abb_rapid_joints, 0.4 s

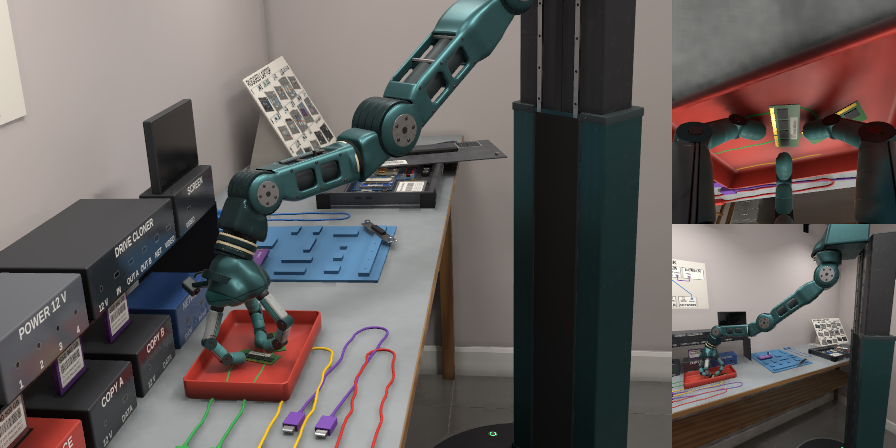R joints -3 48 39 7 -53 -170, 658 80 12, -11 23 -97, -99 7 13, 39, tips 0 -31 137, 28 16 137, -18 11 133. Torso joints 664. Base. Camera 1215 1138 602, -53 -79 -31, -82 57 -6
MoveAbsJ [-3.5,47.9,38.6,7.0,-52.8,-169.8], vmax, fine, tool0;
g_MoveTo 39.1;
Set_thumb [0.0,-30.6,136.9];
Set_index [27.6,15.9,136.7];
Set_middle [-18.2,10.5,132.8];
Set_torso [664.1];
Set_base [0.0,0.0,0.0];

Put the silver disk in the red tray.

MoveAbsJ [-3.4,46.6,51.7,6.2,-64.4,-168.2], vmax, fine, tool0;
g_MoveTo 38.7;
Set_thumb [0.0,-28.6,136.9];
Set_index [23.9,14.1,136.8];
Set_middle [-23.6,13.8,136.1];
Set_base [-0.2,0.0,0.0];
